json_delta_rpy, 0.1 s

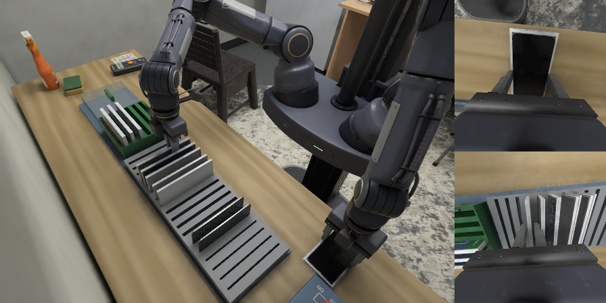R 545 -187 895, 0 0 -100, 1 100 0, 16. L 383 288 820, 0 0 -100, 1 100 0, 72. Base. Camera 777 316 1449, -45 -52 -73, -77 64 2

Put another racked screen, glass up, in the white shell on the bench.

{"right": {"position": {"x": -0.2, "y": 0.1, "z": -0.4}}, "left": {"position": {"x": 0.1, "y": -0.1, "z": -0.5}, "grip": 0.60}}
